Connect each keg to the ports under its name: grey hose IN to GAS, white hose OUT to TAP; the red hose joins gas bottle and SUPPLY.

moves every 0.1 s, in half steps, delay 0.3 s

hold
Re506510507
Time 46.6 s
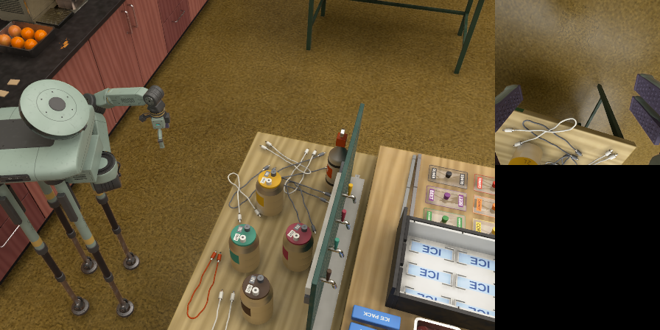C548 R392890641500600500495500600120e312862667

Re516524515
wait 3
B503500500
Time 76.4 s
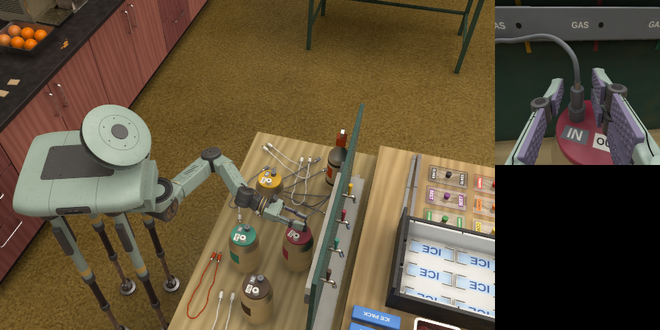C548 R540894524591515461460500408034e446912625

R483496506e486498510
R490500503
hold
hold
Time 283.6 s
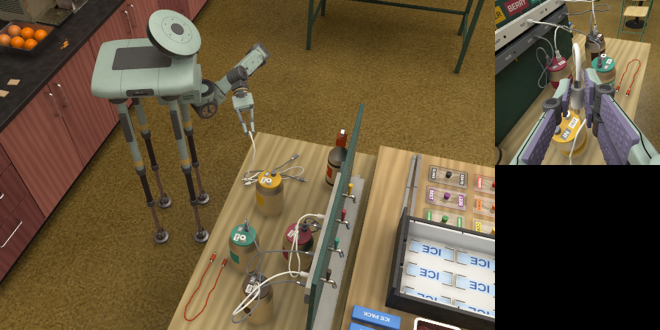C548 R489848598523543413403515482015e506850728

R434572432492480488500e514540328
R431572435491476490500e498554315
R425576437488474491500e472554310
R424574437488472491500e444528327
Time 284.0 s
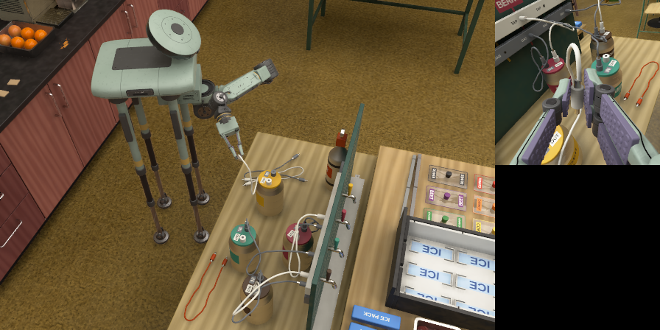C548 R477863581538537415408524469015e513856695

R428566430486472492500
R438556421485470494500e399494365
R463530407485468499500e398498386
R489500400483468500500
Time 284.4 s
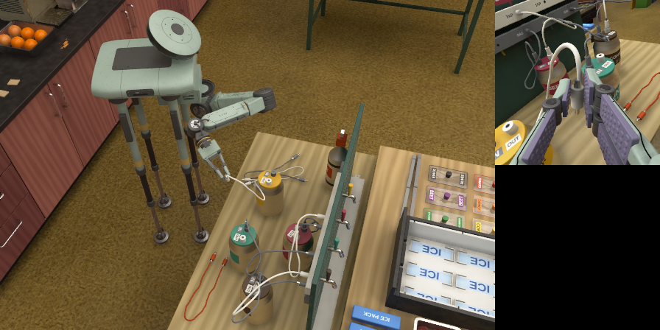C548 R461879567556527422417526450015e502863658

R519470405483468500500
R543450416483468500500
R557444419482468502500
R564456417481470504500
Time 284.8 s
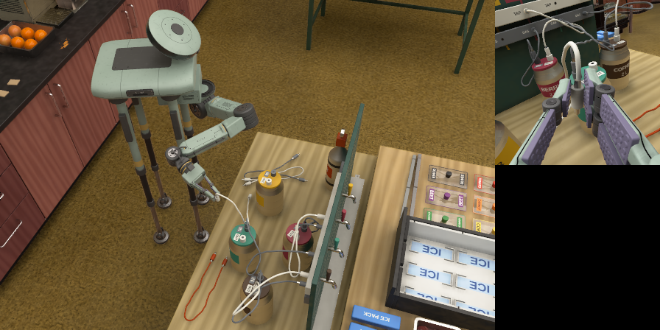C548 R455883546574517435433520428015e481864637

R568486412482472502500e429522456
R567518414484476502500e423530456
R554544431487484501500e434534464
R543558448491492501500e452534473
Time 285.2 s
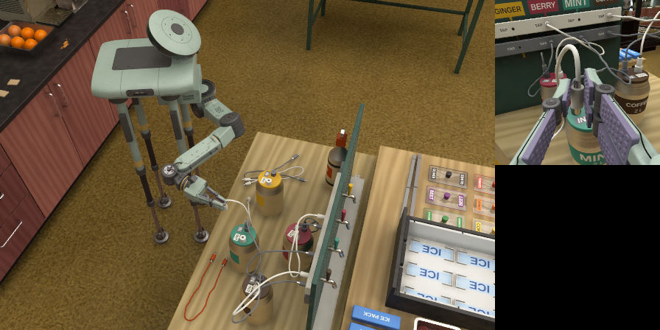C548 R467873528588511454453508412015e466868627

R531552465496496500500e466526483
R519536477e480518490
R511518489
R508506497
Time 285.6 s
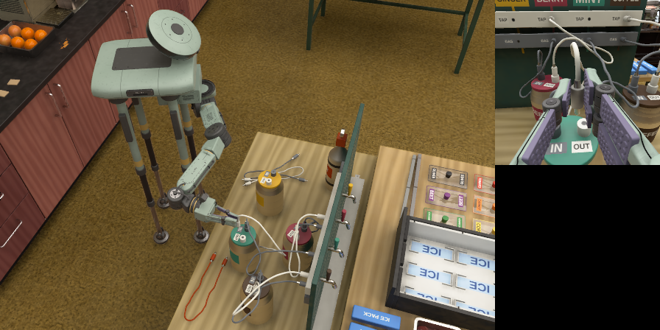C548 R478882515593507464463500407015e454875620

hold
hold
hold
hold
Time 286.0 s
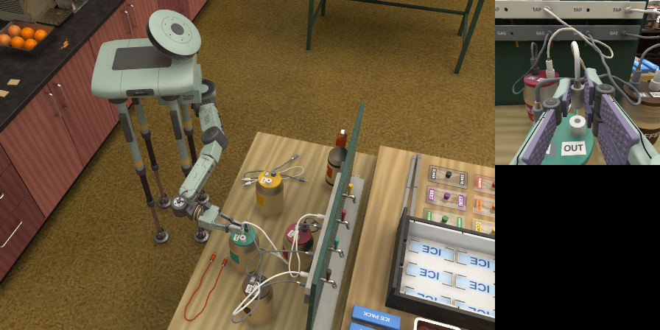C548 R480886513593508464464500407015e453876620

hold
hold
hold
hold
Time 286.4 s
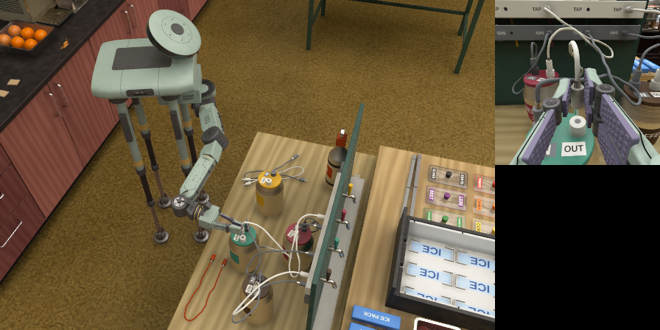C548 R480886513593508464464500407015e453876620

hold
hold
hold
hold
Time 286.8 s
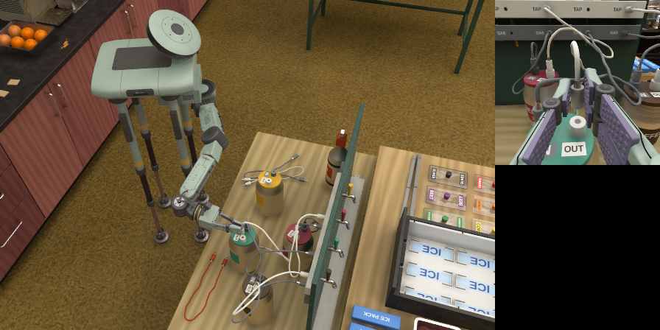C548 R480886513593508464464500407015e453876620

hold
hold
hold
hold
